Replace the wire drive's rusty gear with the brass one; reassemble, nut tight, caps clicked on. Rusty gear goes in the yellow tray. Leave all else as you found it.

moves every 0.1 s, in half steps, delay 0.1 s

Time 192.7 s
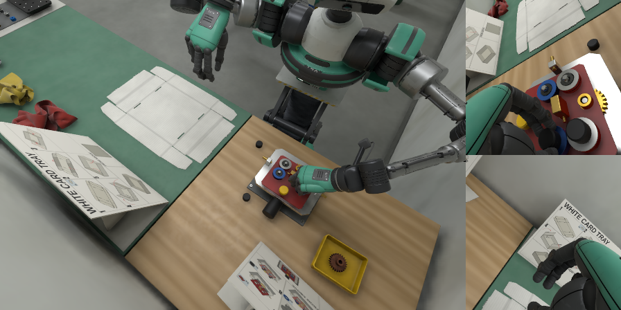C561 R493604365500600500447500415023t515528624i524566626m506566625r490540566l479539560e468601447 L559665316500600499592500461017t513472624i525441625m507439624r490457556l478458551e659616333

L500500500
L500496500
hold
Lt504471489i496515494m499512495
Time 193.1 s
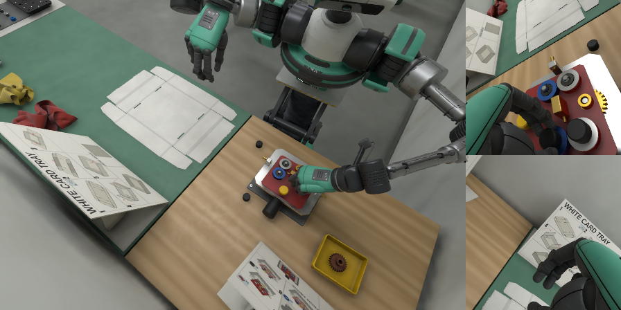C561 R493604365500600500447501415023t515528624i524566626m506566625r490540566l479539560e468601447 L559664316500600500592500461017t513471624i525440626m507439624r490457556l478458551e659616333

Lt504477492i497512495m499509496
hold
Li497512496
L500496502
L500494502
hold
L500494500t504474491i497515495m499511495
Lt504471489i496516494m499512494
Lt505468488i496518493m499514494
hold
Lt504476492i498514495m500510495
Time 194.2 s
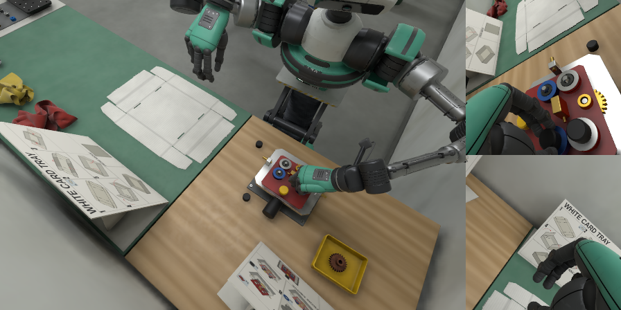C561 R493604365500600500447500415023t515528624i524566626m506566625r490540566l479539560e468601447 L560664316500600500592500461017t513471624i524439626m505439625r490457556l478458551e659616333

L500496500t501492498i499505499m500503498
L500498500t500501500i499499500m500499500
Lt500501500i499499500m500498500
Lt500502500i499498500m500498500
Li500498500m500498500
Lt500505499i500493499m500495500r500501501l500501501
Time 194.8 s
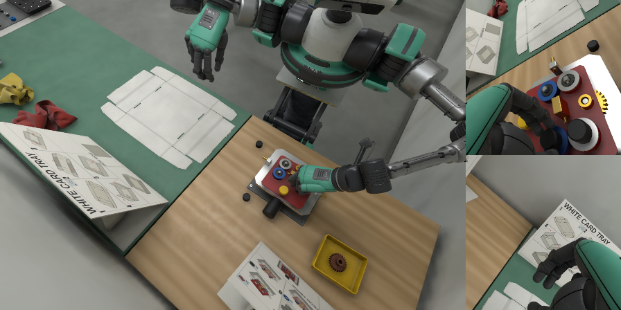C561 R493604365500600500447500415023t515528624i524566626m506566625r490540566l479539560e468601447 L559664316500600500592500461022t513474625i524436626m505437625r490457556l478458551e659616333

Lt501506500i500490499m501492500r500500503l500500503
L500492502t501504500i500493499r500501504l500501503
L500472502t501501500r500503505l501502506
L482460500500502500500r500502506e483480496
